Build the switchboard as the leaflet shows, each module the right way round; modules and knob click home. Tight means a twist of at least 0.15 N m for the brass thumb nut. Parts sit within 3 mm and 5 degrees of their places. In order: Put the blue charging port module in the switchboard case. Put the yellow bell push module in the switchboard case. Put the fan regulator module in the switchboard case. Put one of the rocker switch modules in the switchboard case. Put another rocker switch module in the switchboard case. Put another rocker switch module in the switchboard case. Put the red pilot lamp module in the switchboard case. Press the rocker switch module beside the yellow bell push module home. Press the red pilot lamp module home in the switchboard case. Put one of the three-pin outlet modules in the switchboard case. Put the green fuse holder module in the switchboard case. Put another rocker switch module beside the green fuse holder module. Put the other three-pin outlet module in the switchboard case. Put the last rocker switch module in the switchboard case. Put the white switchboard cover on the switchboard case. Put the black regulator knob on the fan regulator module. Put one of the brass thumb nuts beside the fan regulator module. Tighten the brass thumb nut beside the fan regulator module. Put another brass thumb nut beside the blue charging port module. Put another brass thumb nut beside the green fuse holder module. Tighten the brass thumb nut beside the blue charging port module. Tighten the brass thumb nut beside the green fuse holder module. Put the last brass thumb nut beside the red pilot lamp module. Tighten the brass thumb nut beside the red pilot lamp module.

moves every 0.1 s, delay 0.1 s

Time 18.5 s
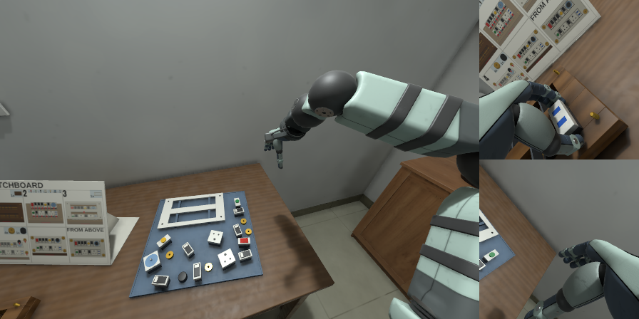C535 R524571355500600500473500596081t513490603i518589604m503590605r489590602e581528290 L343644255505600500518499402051t513493604i520429605m505429605r491465549e384591180

Lm500498500r500501505
Lr500501504
Lr500501504
L501497499
L501494499
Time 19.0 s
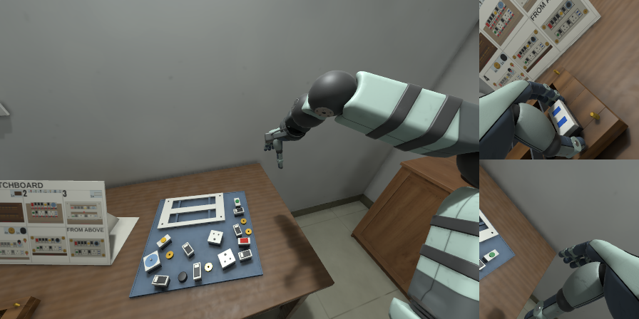C535 R524571355500600500473500596081t513490603i518589604m503590605r489590602e581528290 L343643255505600500518499402054t513494604i520427605m505427605r492466555e384591180

L501487499
L501481499
L502483497499498503500
L503489492498497505500
L505494482494498503500e504495492
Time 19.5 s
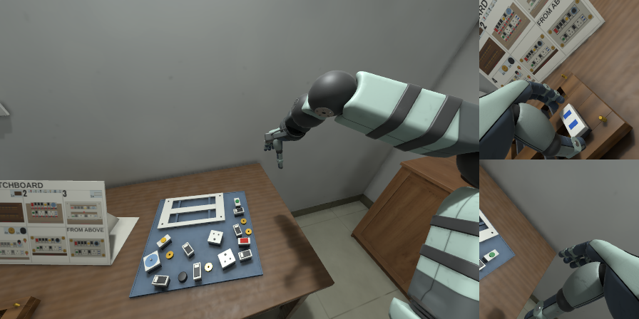C535 R524571355500600500473500596081t513490603i518589604m503590605r489590602e581528289 L343637253502600498520498402054t513494604i520427605m505427605r492466555e385590179

L505497476492499500500e503486492
L504507483493500499500e502487495
L502516494e501495498
L501519499e501500499
L501518498m501500501
